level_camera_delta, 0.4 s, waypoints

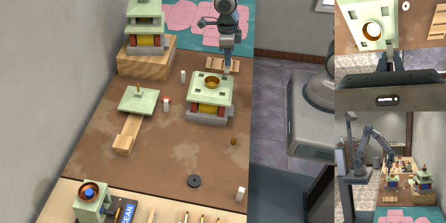R 218 657 890, 15 99 -3, 22 0 98, 17. Base. Camera 873, 0 72 69, 100 0 0

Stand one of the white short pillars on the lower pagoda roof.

R496516497500500500493 B500500500
